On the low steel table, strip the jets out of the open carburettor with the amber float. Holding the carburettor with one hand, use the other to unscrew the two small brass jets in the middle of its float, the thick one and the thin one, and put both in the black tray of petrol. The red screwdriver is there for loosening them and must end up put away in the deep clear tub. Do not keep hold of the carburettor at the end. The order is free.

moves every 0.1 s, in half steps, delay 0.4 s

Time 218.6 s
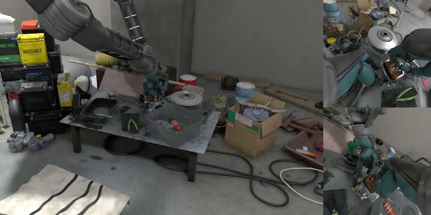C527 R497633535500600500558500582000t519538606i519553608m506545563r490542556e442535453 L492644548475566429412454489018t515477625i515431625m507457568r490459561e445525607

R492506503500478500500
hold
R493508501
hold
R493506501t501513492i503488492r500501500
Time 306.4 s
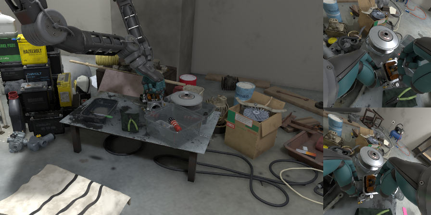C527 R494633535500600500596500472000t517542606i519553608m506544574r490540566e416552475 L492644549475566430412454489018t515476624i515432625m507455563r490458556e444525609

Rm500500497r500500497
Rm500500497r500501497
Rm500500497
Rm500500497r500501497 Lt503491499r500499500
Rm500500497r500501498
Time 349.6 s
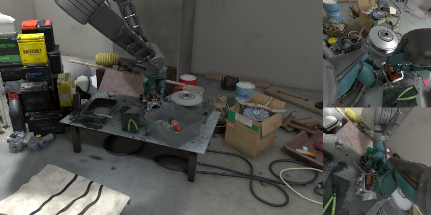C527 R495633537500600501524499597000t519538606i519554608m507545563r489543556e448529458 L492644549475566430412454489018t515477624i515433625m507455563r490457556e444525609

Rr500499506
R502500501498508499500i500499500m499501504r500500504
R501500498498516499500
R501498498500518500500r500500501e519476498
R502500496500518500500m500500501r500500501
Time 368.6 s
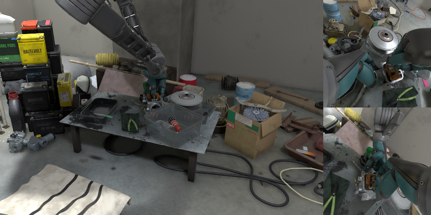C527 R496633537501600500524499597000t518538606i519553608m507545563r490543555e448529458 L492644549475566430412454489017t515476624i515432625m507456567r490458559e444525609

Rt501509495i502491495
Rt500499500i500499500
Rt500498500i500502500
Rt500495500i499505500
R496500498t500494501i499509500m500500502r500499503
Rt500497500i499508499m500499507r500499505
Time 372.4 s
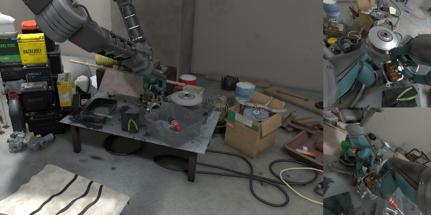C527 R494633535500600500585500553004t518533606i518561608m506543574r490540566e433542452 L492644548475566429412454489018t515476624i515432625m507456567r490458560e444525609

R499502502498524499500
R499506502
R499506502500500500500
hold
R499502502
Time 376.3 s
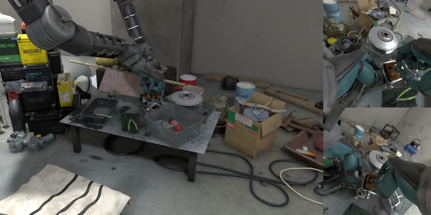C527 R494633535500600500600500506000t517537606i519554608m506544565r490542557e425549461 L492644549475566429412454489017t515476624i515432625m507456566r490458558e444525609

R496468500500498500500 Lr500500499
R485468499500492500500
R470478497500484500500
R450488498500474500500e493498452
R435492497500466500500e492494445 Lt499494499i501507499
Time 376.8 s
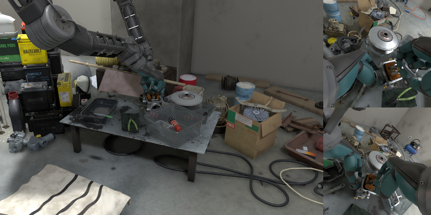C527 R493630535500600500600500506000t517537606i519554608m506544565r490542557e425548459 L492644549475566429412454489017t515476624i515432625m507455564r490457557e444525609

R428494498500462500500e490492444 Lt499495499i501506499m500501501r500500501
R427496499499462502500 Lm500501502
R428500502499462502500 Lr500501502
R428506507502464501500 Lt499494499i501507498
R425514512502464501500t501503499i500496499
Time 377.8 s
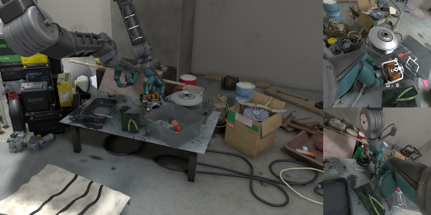C527 R463627536500600500581500558000t518537606i519554608m506544565r490542557e419547439 L492644549475566429412454489017t516476625i515432625m507456565r490458559e444525609

R444536519502472501500
R461540512500480500500
R477546506499490502500
R488550505
R495552502500500500500
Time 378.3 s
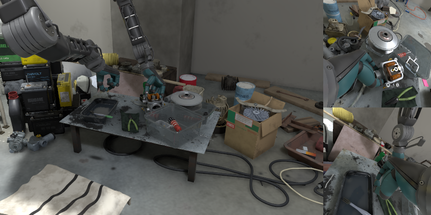C527 R444634543500600500559499581000t518537606i519554608m506544565r490542557e419547441 L492644549475566429412454489017t516476624i515432625m507455564r490457557e444525609

R497550501
R500544500
R500534500e497506521
R500526500
R500522500
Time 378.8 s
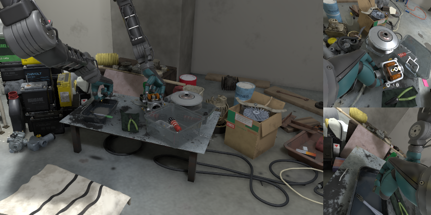C527 R440647544500600500554500584000t518537606i519554608m506544565r490542557e415551447 L492644549475566429412454489017t516476624i515432625m507455564r490457557e444525609

hold
hold
R500500500
hold
hold
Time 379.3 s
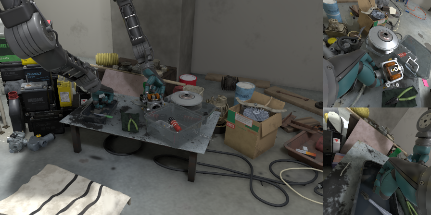C527 R440655544500600500554500584000t518537606i519554608m506544565r490542557e414552452 L492644549475566429412454489017t516476624i515432625m507455564r490457557e444525609

R499504502
R499508502i501497498
Rt500501499i500499499
Rt500499500i500501500
Rt500496500i499503500
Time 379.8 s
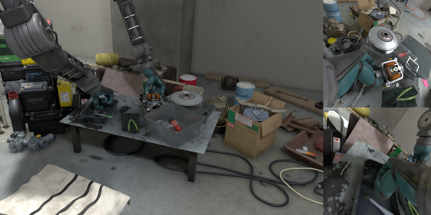C527 R440655544500600500554500584000t518537606i519554608m506544565r490542557e414552452 L492644549475566429412454489017t516476624i515432625m507455564r490457557e444525609

Rt500494502i499505500 Lt498492498m500500499r500500499
Rt500493501i499508500m500499503r500499504
Rt500498500m500498504r500499505
Ri500503500m500499507r500498506
Rm500500506r500499505
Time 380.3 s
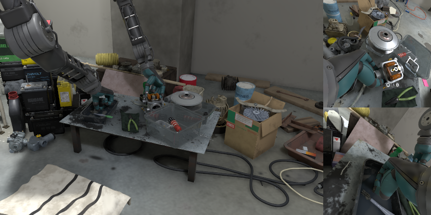C527 R440656544500600500554500584001t518534606i519556608m506544565r490542557e414553452 L492644549475566429412454489017t516476624i515432625m507455564r490457557e444525609

Rm500501505
Rm500500502
Rm500500501r500500501
Rm500500501
hold
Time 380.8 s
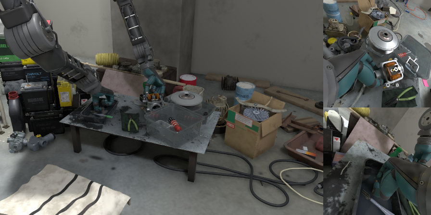C527 R440656544500600500554500584007t518531607i518562608m506543572r490540565e414553452 L492644549475566429412454489017t515476624i515432625m507455563r490457556e444525609

hold
R500476500
R500452500
R501434498
R505428498500502500500i500499499
R518432495500510500500t500503499i500496498m500500499r500500499e520482470
R532444494500520500500t500501500i500499500m500501500r499500500
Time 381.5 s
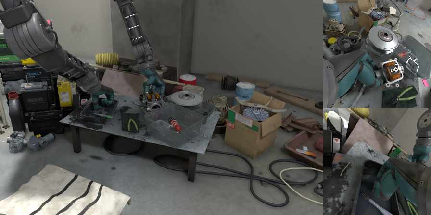C527 R440651544500600500554500584006t518531606i518562608m506543574r490540566e415551449 L492644549475566429412454489017t515476624i515432625m507455563r490457556e444525609

R547458490500530500500t500502499i500498499m500500499r500500499
R557464488500536500500t500500501i500501500m500500501r500500501
R561466485500536500500
R561468485500536500500i500501501
R563470486500538500500e504502504
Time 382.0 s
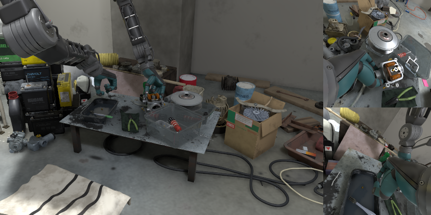C527 R447635542500600500565500576004t518533606i518560608m506544574r490540566e418548442 L492644548475566429412454489017t515476624i515432625m507455563r490457556e444525608

R562470488500538500500t500500499
R563474491500536500500
R559482494500536500500
R553492497500536500500
R549498500500538500500
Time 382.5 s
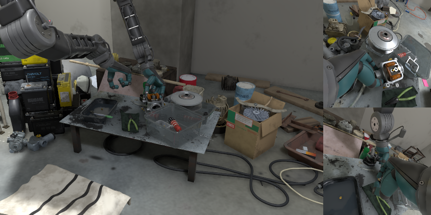C527 R463627538500600500587500550004t518533607i518561608m506543574r490540566e418549442 L492644549475566429412454489017t515476624i515432625m507455563r490457556e444525609

R547502503500538500500
R547506505498536499500e508504551
R547508505498536499500e512502553
R547508505499536497500e510500556
R545510504501536498500
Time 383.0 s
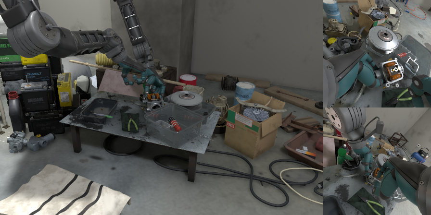C527 R478624537499600501598501517004t518533606i518561608m506543574r490540566e418551451 L492644549475566429412454489017t515476624i515432625m507455563r490457556e444525609

R538512505500532500500
R528514503500524500500
R519518503500514500500
R509526500
R502528501
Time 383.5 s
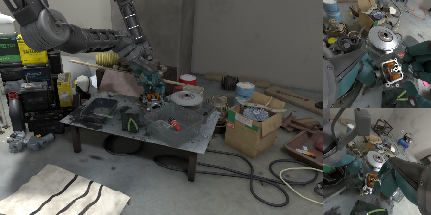C527 R490627538500600500599500485004t518533606i518561608m506543574r490540566e421551466 L492644549475566429412454489017t515476624i515432625m507455563r490457556e444525609

R498518499
hold
R497500501
hold
R498502499
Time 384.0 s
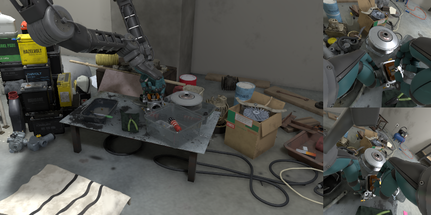C527 R493633538500600500598500479004t518533606i518561608m506543574r490540566e422550472 L492644549475566429412454489017t515476624i515432625m507455563r490457556e444525609

R499508502
R499514502
R499510502
hold
hold
Rt500504501i500495500
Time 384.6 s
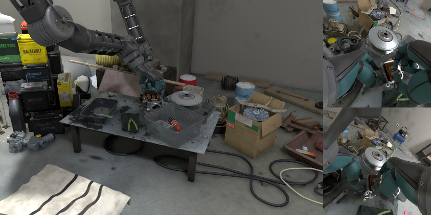C527 R492634539500600500598500479004t518533606i518561608m506543574r490540566e421550473 L492644549475566429412454489017t515476624i515432625m507455563r490457556e444525609

hold
Rt500504500i501495500
Ri501495500
Ri501495500
Rt500501500i500499500
Rt500502500
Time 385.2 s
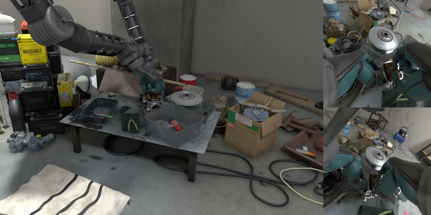C527 R492635538500600500598500479000t518536607i518557608m506543574r490540566e421550473 L492644549475566429412454489017t515476624i515432625m507455563r490457556e444525609

Rt500504500
Rt500504500
Rt500501499i500498499
Rt501506496i502491495m500500498r500500498
Rt502512491i503485490m500500497r500500497
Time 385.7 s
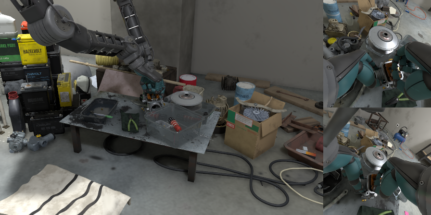C527 R492635538500600500598500479000t518539606i519554608m506543575r490540566e421550473 L492644549475566429412454489017t514476624i515433625m507455563r490457556e444525609

Rt502517488i503482488m500500497
Rm500500497r500500497
Rt503518487m500500497r500500497
Ri504483487m500500497
Rm500500497r500500497
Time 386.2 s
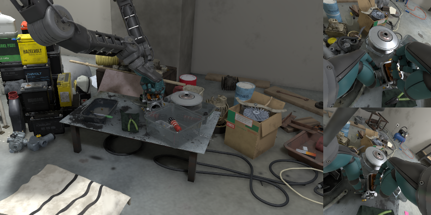C527 R492635538500600500598500479000t518540606i520554608m506543572r490540564e421550473 L492644549475566429412454489017t514476624i515433625m507455563r490457556e444525609

hold
Rm500500497r500501497
hold
R497506501m500500497r500501498 Lt501491498
R495508502500496500500
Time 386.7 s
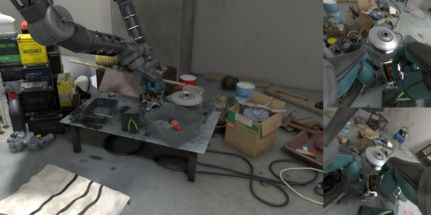C527 R492635538500600500598500479000t517540607i519554609m507544568r490540560e421550473 L492644549475566429412454489017t514476624i515433625m507455563r490457556e444525609

R495510502500466500500m500501498r500501498 Lt500493499i501507499
R496510500500434500500e519494440 Lt500496499i501505499m500501502r500500501
R497510496499418502500e530486430 Lm500501503r500501502
R497510496499416502500e540476437 Lm500501503r500501503
R497510501499414502500e552466450 Lm500500502
R496510504499416502500e562454466 Lt501493499
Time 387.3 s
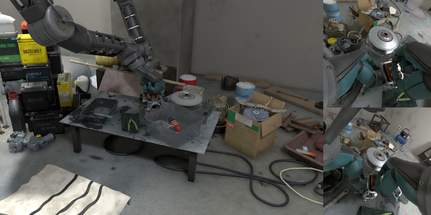C527 R493635539500600500600500495000t517540606i519554608m507544564r490542556e423549467 L492644549475566430412454489017t514476624i515432625m507455563r490457556e444525608

R495510502500430500500e560452483 Li501506499
R494510499502446501500
R494510499501454503500
R494512499499458502500
R494510499499466502500e547454528 Lt502492499i501507499m500500499r500500499
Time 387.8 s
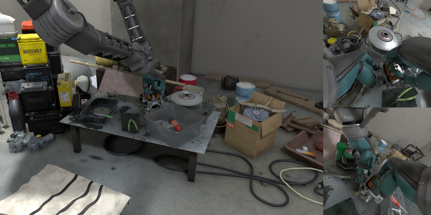C527 R494635539500600500576500565000t519540606i519553608m507545563r490542556e437540455 L492644549475566430412454489017t514477624i515432625m507456566r490458559e444525609

R491510500499472502500e531466527 Lt502491499r500499499
R493510501499476502500e518482522 Li501508498m500500498r500499498
R493510501497476501500e502500514
R492510503498476499500
R492508503500476500500
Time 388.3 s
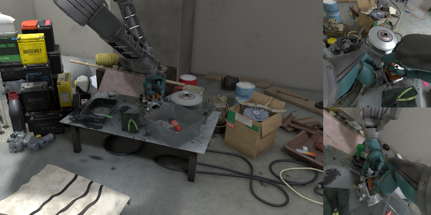C527 R494635539500600500547500588000t519540606i519553608m507544563r490542556e449527459 L492644548475566429412454489017t515477624i515433625m507456566r490458558e444525608

R492510503499478502500 Lm500499499r500500499
R492510503499484502500
hold
R491510500500498500500
hold
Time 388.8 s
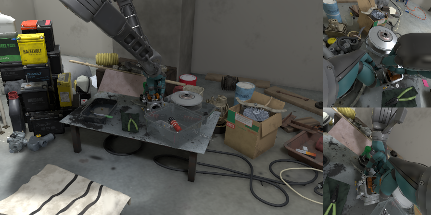C527 R494635539500600500528500596000t520540606i519553608m507544563r490542556e448530460 L492644548475566429412454489017t515476625i515433625m507456564r490457557e444525609

R493508501
R493506501
R494502504t500515490i503486491r500501500
Rt500506497i501494497
Rt500499500i500501500r500499500
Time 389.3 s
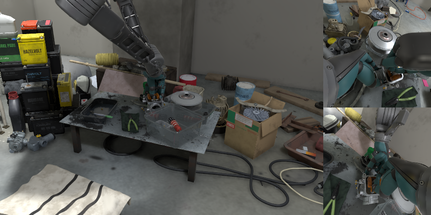C527 R494635539500600500523500597000t520540606i519553608m507544563r490542556e447531461 L492644548475566429412454489017t515476625i515433625m507455563r490457556e444525609

R497502501t500497500i500503500r500499500
Rt500495500i499505500
Rt499494500i499507500m500499504r500499504
Rt498496500m500499507r500499505
Rm500498507r500499505
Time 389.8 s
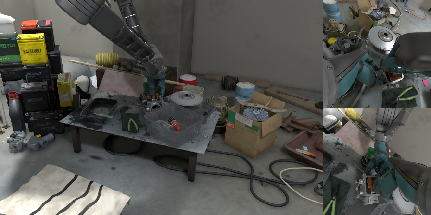C527 R494635539500600500523500597000t519539606i519554608m507544563r490542556e447530461 L492644549475566429412454489017t516476625i515433625m507455563r490457556e444525609

Rm500500506r500499506
R500500500500510500500m500501504r500499505
R500500500500522500500m500500502r500500504
R499500497500526500500m500500502e514482494
R499500497500526500500e510486494
